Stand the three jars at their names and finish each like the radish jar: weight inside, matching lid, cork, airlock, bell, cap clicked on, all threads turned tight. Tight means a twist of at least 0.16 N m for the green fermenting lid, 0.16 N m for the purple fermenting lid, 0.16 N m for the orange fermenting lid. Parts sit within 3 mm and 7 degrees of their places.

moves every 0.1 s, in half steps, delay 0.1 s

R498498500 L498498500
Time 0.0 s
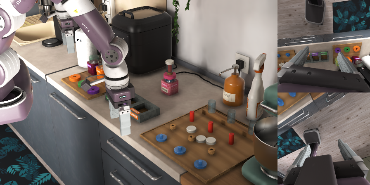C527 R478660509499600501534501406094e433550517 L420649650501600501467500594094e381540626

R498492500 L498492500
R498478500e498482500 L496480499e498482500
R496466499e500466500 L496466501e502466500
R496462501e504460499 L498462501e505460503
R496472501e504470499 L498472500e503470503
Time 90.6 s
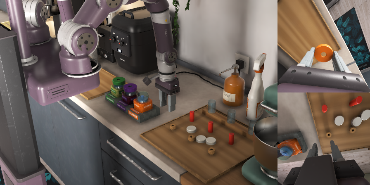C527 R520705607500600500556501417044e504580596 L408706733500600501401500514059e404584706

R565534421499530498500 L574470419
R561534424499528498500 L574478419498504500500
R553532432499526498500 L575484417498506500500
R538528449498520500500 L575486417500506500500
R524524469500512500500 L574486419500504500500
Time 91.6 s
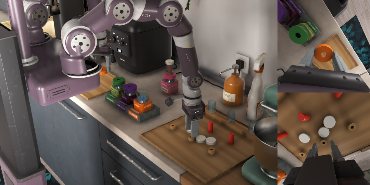C527 R539717583500600501526501403044e517593577 L451694689499600500403499523059e440569675

L574486419500506500500
L577488417500506500500
L577488417
L574486419499504498500
L574488419498506500500
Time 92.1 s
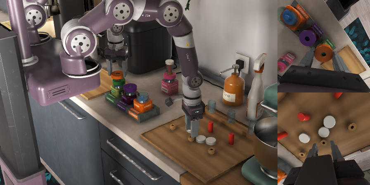C527 R540717583500600501526501403044e517593577 L469691669499600501404499527059e450568659

L576492419498506500500
L576498421499504498500
L570510426499504498500
L558524433498504500500
L539532456
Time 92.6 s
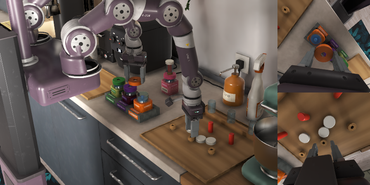C527 R540717583500600501526501403044e517593577 L489691648499600501405499532059e458572643

L519532478499502498500
L506520493
hold
hold
hold
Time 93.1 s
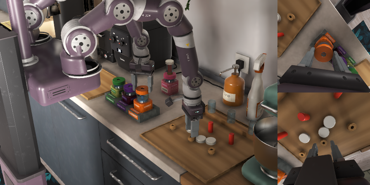C527 R539717583500600501526501403044e517593577 L495697641500600500406500533059e462579639

hold
L498500500
R498498501
R497498503
R495498503
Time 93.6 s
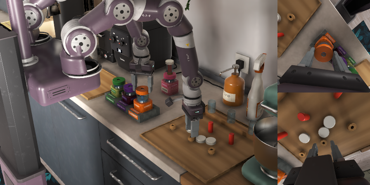C527 R540717583500600501526501403044e517593577 L495697641500600500406500533059e462579638

hold
hold
hold
L496506499
L496512499
L496514499
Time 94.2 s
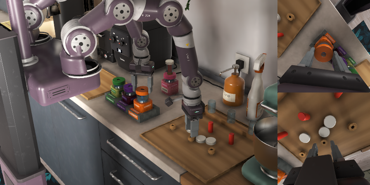C527 R539717584500600501526501403044e517593577 L495699641500600500406500533059e462580638

L496512501
L496508501
hold
L496506501
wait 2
L496502501
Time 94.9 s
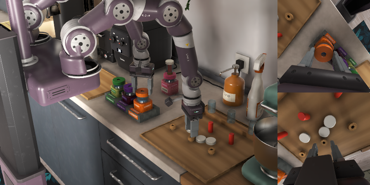C527 R539717584500600501526501403044e517594577 L495700641499600500406499533059e463581638

L494498501
R498496501
L496500501
L496502499
L496504499
hold
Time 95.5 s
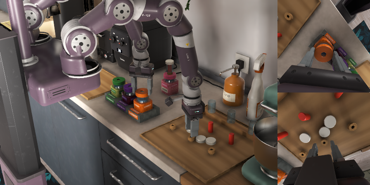C527 R539717584500600501526501403044e517593577 L495700641500600500406500533059e463582638

hold
hold
L496504501
L496508501
L496508499
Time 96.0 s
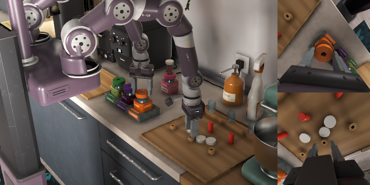C527 R539717584500600501526501403044e517593577 L495702641500600500406500533059e463582638

L496506499500504500500
L498506500500530500500
L498506500500560500500
L498506500500584500500
L498506500500596500500
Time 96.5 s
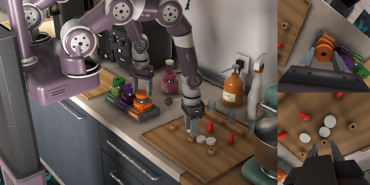C527 R539717584500600501526501403044e517593577 L495702641500600500425500566059e463583638

L498506500498602500500
L498506500498604500500
L499506498498604500500
L499506498498604500500
L499506498498606500500
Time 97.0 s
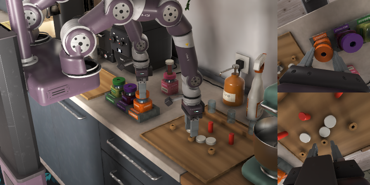C527 R539717584500600501526501403044e517593577 L495702641500600500501500600059e463583639

L499506496498606500500
L499506496498604500500
L499506498498604501500
L497506497498604501500
L497506497496604501500
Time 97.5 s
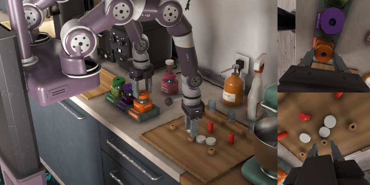C527 R539717584500600501526501403044e517593577 L495702641500600500588500547059e463583638

L497506497496604501500
L495506497498604500500
L495504497498606500500
L495504497498606501500
L494504499498604501500
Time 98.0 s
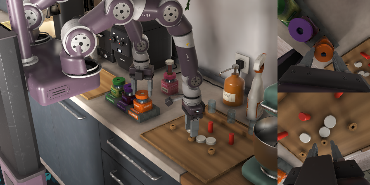C527 R539717584500600501526501403044e517593577 L495702641500600500589500454059e463583638

L494504499498602500500
L494504499498592500500
L494504499498574500510
L494504499498544500500
L496502499500516500500
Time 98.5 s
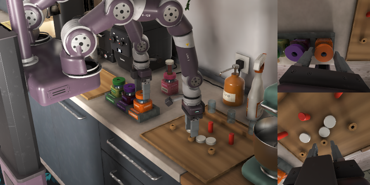C527 R539717584500600501526501403044e517593577 L495703641499600500536500407069e463584638

hold
L498498500500494500500
L498498500500468500500
L498498501500438500500
L498498501500414500500
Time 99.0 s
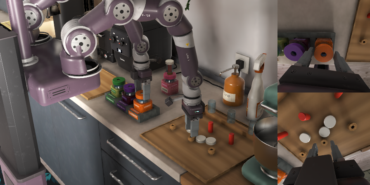C527 R539717584500600501526501403044e517593577 L495703641499600500556500417069e463584638

L498498500500400500500
L496498499502394500500
L496498501502392500500
L496500501502392500500
L498500501502392500500
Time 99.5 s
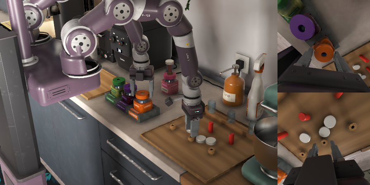C527 R539717584500600501526501403044e517593577 L495703641499600499600501500069e463584639

L498498500502392500500
L498498500502392500500
L496498499502392500500
L496498501500392500500
L498498501500392500500
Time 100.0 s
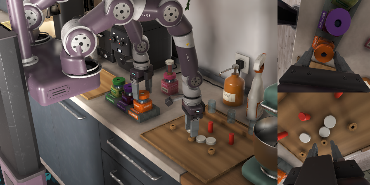C527 R539717584500600501526501403044e517593577 L495703641500600499553501585069e462584639

L498500501502392500500
L498500500502392500500
L498498500502392500500
L496498499502390500500
L496498501502390499500
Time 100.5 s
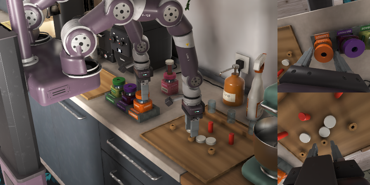C527 R539717584500600501526501403044e517593577 L495703641499600500455500589069e462584638

L496498501500392498500
L498498500500396500500
L498498500500406500500
L498498501502422500500
L498498501500454500500
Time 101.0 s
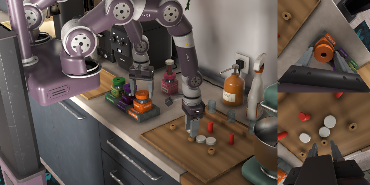C527 R539717584500600501526501403044e517593577 L495703641500600500402500520069e462584638

hold
hold
L496498499500500500483
hold
hold
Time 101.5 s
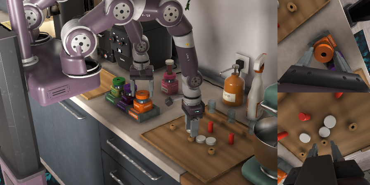C527 R539717584500600501526501403044e517593577 L495703641500600500401500513058e462584638

hold
L498498501500506498500
L498500501500532498493
L498500501500562500504
L498500501500586500500
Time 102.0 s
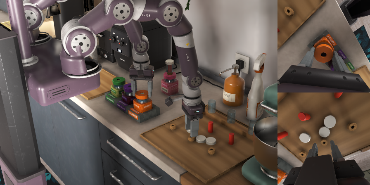C527 R539717584500600501526501403044e517593577 L495703641499600500407500536058e462584638

L498500501499602498500
L498500500498608500500
L498500500498608500500
L498500500498608500500
L498500500496608499500
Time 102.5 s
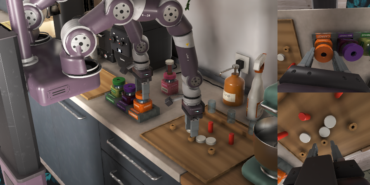C527 R539717584500600501526501403044e517593577 L495703641500600501478499598058e462584638

L498500500496608499500
L496500499496608499500
L497500497496608499500
L497500497496608501500
L497500497498608501500
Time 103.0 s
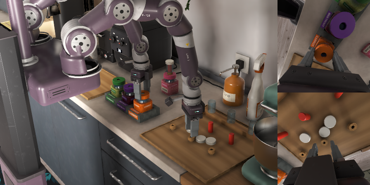C527 R539717584500600501526501403044e517593577 L495703641500600500572500570059e462584638

L494500499498608501500
L494500499498608501500
L494500499498608501500
L494500499497608503500
L494502499497608503500
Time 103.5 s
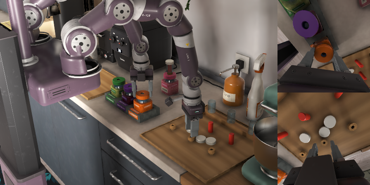C527 R539717584500600501526501403044e517593577 L495703641500600500597500476059e462585638

L494502499498608501500
L494502501498600501500
L494500501500564502500
L494500499
hold
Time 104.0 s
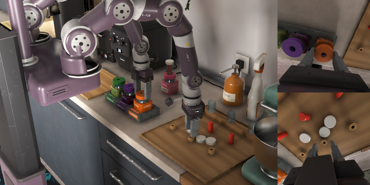C527 R539717584500600501526501403044e517593577 L495703641500600500560500420058e462585639

hold
L494500499500534502500
L494500499500560502500
L494500499500546500500
L498500500499520498490
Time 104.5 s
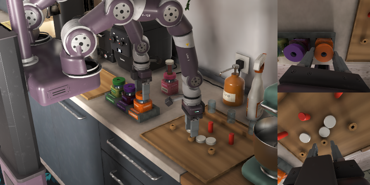C527 R539717584500600501526501403044e517593577 L495704641499600500537500407060e462585638

hold
hold
hold
hold
R498514500 L500500500500504500510
R497530497498500500500
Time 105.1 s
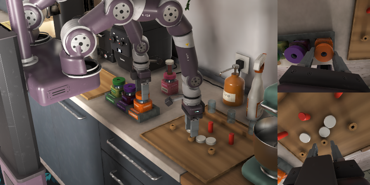C527 R539718584500600501526501403044e517595577 L495704641499600500536500407070e462585638

R497532497 L498498500
R496526499
L496498501
R496502501
hold
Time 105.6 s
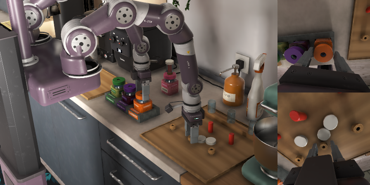C527 R539724583500600500526500403044e518600578 L495704641499600500534500406069e462585638

R498498500500500500470
hold
hold
R498498501
hold
hold
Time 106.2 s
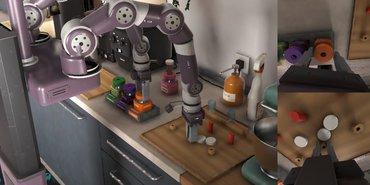C527 R539724583500600500526500403023e518600578 L495704641499600500534500406069e462585638

L496498499500498500500
L498494500500492500500
L498490501500486500500
L498486501500480498500
L498486501500476498500
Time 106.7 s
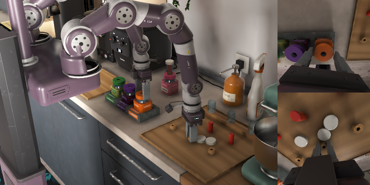C527 R539724583500600500526500403023e518600578 L495703641499600500541500409069e462585638

L496486499500474500500
R498494500 L496486501500474500500
R498476500 L493484504500470500500
R496452501 L488482509500464500500
R490426508500498500500 L470482522500462500500
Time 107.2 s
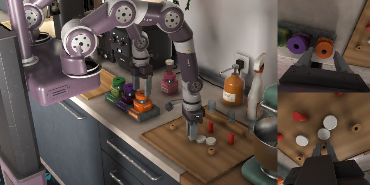C527 R539719583500600500526500403023e517595578 L494698642500600500567500426069e460580639

R481410518500494500500 L455484535502464500500
R461418542500486500500 L444484547502464500500
R444438567500476502500 L439484552500462500500
R434458581500472502500 L436486555500462500500
R431470585500470502500 L433488558500462502500
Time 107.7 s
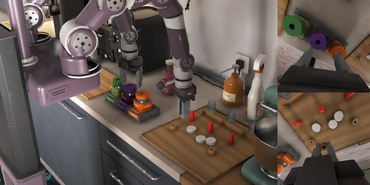C527 R529701596500600500540499409023e508578587 L480695654500600500589500454069e454573648

R429478586500470500500 L433486558501462502500
R426480588502470500500 L431486558502462500500
R424482587501468502500 L429486558502464500500
R425484585501468502500 L429486560500464500500
R426484588502470500500 L431486560500462502500
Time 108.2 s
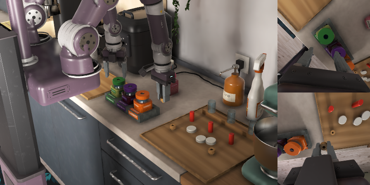C527 R513697617500600499562499422023e497573600 L464692669500600500599500484069e447568659

R426484588500470500500 L431488560501462502500
R428484588500468502500 L431486560502462500500
R429484586501468502500 L431486560502462500500
R427482586501470502500 L431486558501464502500
R427482584502470500500 L431488558500464502500
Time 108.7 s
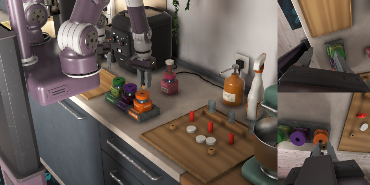C527 R492692643501600499583499445023e478571616 L443688687500600500597500523069e431563675

R427484584502468500500 L431486558500462500500
R429486586501468502500 L431486558502462500500
R429488586501468502500 L433488558501462502500
R429494584502470500500 L435490561501464502500
R435508577502472500500 L436492557501466502500
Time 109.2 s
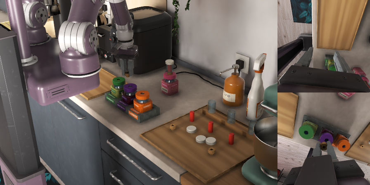C527 R474689666501600499596499471023e463575626 L425685704501600499583500556069e416561685

R444522567500474500500 L441496550501468502500
R461530544502482500500 L454502539500474500500
R479532522502492500500 L469506526500484500500
R492520506 L485504511501492502500
R499506498
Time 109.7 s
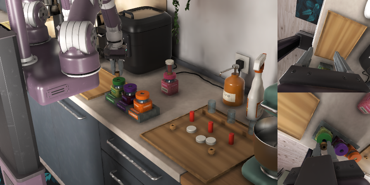C527 R465696677501600499599499483023e458586632 L414686713500600499570500572069e408563691

hold
hold
hold
hold
hold
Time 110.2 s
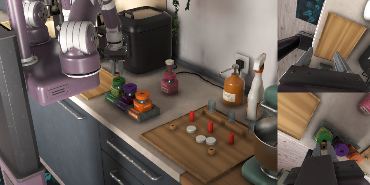C527 R465696677501600500599499483023e458586632 L414686713500600500570500572069e408563691

R501498496 L501498496
hold
hold
L501498496
hold
R501504496
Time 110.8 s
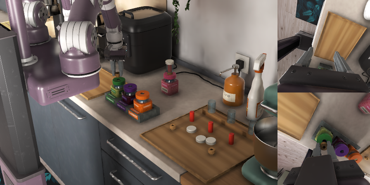C527 R465696676501600500599499483023e458586631 L414686713500600500570500572069e408563690

R503512497
R505516497
R502514499
R500512498
R499512496
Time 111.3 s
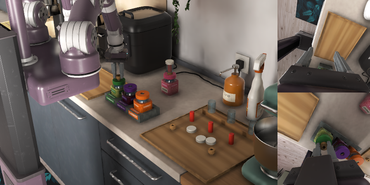C527 R466700677501600500599499483023e458589632 L414686713500600500570500572069e408563690

R499512496
R499514494
R499516494
R499518494
hold
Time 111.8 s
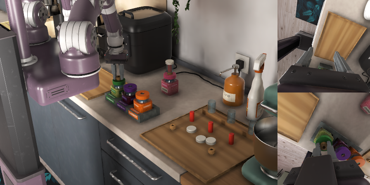C527 R466701677501600500599499483023e459590633 L414686713500600500570500572069e408563691

hold
hold
R499504494
R499502494500498502511
R499500494
R499498496500500500500
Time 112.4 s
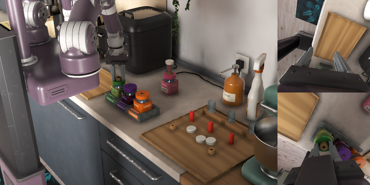C527 R466702676500600500599500484034e459590633 L414686713500600500570500572069e408563690

hold
R499494498
R500474498
R506456493500502500500
R538458478502510500500
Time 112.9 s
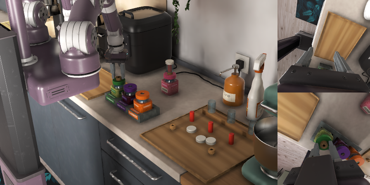C527 R467697676500600500599500483034e459586631 L414686713500600500570500572069e408563690

R572472463502518499500
R595488454502524499500
R602498450502528499518
R602504450504528499500
R602506450504528499500
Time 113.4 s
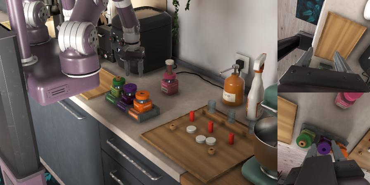C527 R490694665501600503593500462052e474580624 L415686713500600500570500571069e408563690

R602508450502528499500
R602508450503528497500
R604508450503528497500
R604508450503528497500
R604508448503528497500
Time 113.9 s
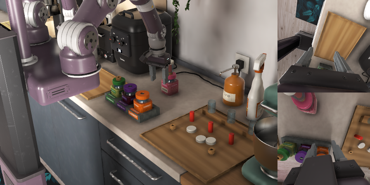C527 R518696652503600506580501440052e490583616 L414686713500600500570500571069e408563691

R602506448501526496500
R602506450501526496500
R602508450503526497500
R604508450503524497500
R604510450501522496500
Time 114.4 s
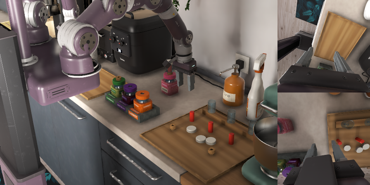C527 R543698641506600506565501424052e502588608 L414686713500600500570500572069e408563691

R600512451501522494500
R588514455503520495500
R565516466501514496500
R542516477500508498500
R521510488500504498500
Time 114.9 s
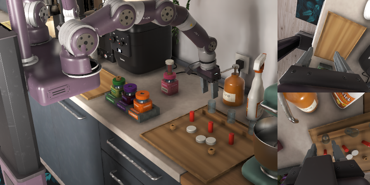C527 R566703629509599506551501414052e513602598 L415686713500600500570500572069e408563691

hold
hold
hold
hold
R498518500
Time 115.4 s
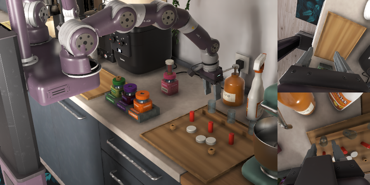C527 R567703629510599506551500414052e514603598 L414686713500600500570500572069e408563691

R498536501500502498500
R498548500
R498552500
R499546498
R499534498
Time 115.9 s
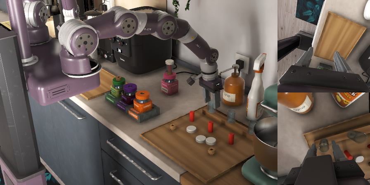C527 R566716630511599506550500413052e514615598 L415686713500600500570500571069e408563691

R499518498
hold
hold
R499498498500500500476
R499498498
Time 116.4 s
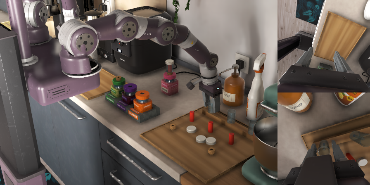C527 R566718630511599506550500413035e513618598 L414686713500600500570500572069e408563691

hold
hold
R499494498
R499476498
R497454497
R494436499
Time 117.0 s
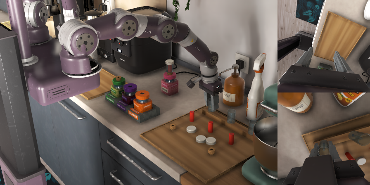C527 R567713630511599506550500413033e514612598 L415686713500600500570500572069e408563691

R485432505500496500500
R452444520500490502500
R418460534500484502500
R400470543500480502500
R397474546500478502500
